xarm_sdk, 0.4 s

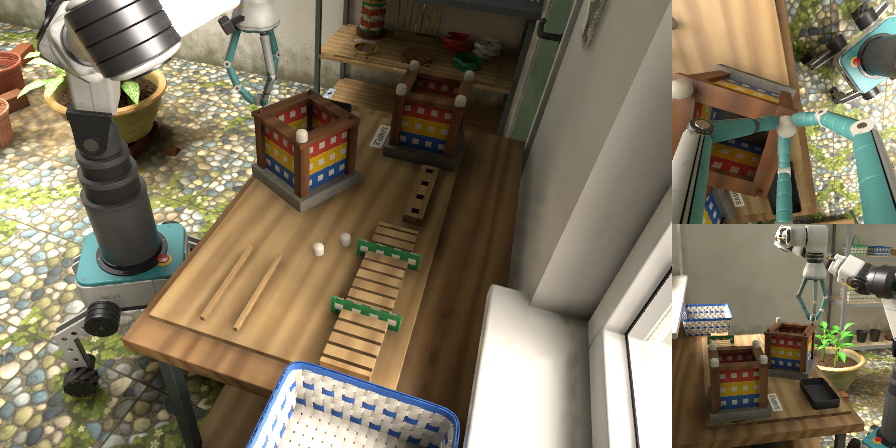R 384 -218 982, 0 0 -100, -33 94 0, 14, tips 0 -12 198, 14 8 199, -11 7 198. Base. Camera 330 -1150 1481, 17 73 -67, 98 -19 5
arm.set_servo_cartesian([384.3, -217.9, 982.4, -179.9, 0.0, -160.8])
arm.set_gripper_position(69)
arm.move_thumb(0.0, -11.9, 197.5)
arm.move_index(13.9, 7.6, 198.6)
arm.move_middle(-10.7, 6.5, 198.3)
base.move(0.0, 0.0, 0.0)

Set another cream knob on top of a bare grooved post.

arm.set_servo_cartesian([385.9, -218.0, 979.7, -180.1, 0.0, -161.3])
arm.set_gripper_position(90)
arm.move_thumb(0.0, 7.7, 190.3)
arm.move_index(-16.1, -10.3, 183.7)
arm.move_middle(18.6, -7.3, 184.4)
base.move(0.1, 0.0, 0.0)
